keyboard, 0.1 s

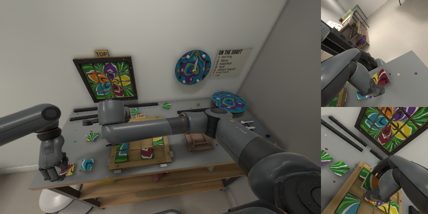R -177 456 352, 1 100 0, -13 1 99, 44, tips 17 14 124, 26 75 125, 6 75 125, -13 42 57. L -393 502 181, -1 100 0, -30 0 95, 60, tips 17 -9 124, 27 -85 125, 6 -85 125, -13 -40 67. Base. Camera 548, 0 69 72, 100 0 0

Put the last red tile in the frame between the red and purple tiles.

R> a2 f10 s1 x14
